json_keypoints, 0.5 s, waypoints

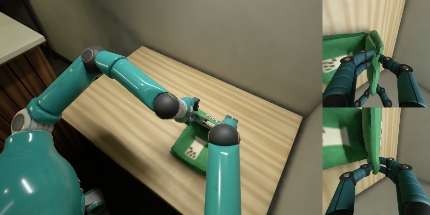R 696 -100 983, 55 35 -75, 68 33 65, 4, tips 0 -11 144, 12 11 145, -12 10 145. L 642 19 984, 63 21 -75, 68 32 66, 3, tips 0 11 144, 12 -10 145, -12 -9 145. Base. Camera 329 -324 1578, 28 56 -78, 88 -47 -2
{"right": {"points": [629.5, -142.5, 1073.6, 687.8, -103.9, 975.4, 704.1, -96.1, 991.0], "thumb": [0.0, -10.6, 143.8], "index": [11.5, 10.6, 145.4], "middle": [-11.5, 10.1, 145.4]}, "left": {"points": [566.1, -5.4, 1074.1, 649.5, 23.1, 991.8, 633.8, 15.7, 976.5], "thumb": [0.0, 10.7, 143.7], "index": [11.5, -9.7, 145.1], "middle": [-11.5, -9.3, 145.1]}, "base": [0.0, 0.0, 0.000]}

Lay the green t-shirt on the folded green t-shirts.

{"right": {"points": [589.7, -161.7, 1012.5, 631.5, -130.7, 904.0, 647.1, -123.2, 913.9], "thumb": [0.0, -1.9, 140.0], "index": [11.5, 3.9, 142.8], "middle": [-11.5, 4.0, 142.9]}, "left": {"points": [526.2, -24.8, 1013.4, 593.1, -3.9, 915.5, 577.3, -11.4, 905.2], "thumb": [0.0, 2.0, 139.8], "index": [11.5, -2.8, 142.4], "middle": [-11.5, -2.8, 142.5]}, "base": [0.1, 0.0, 0.000]}
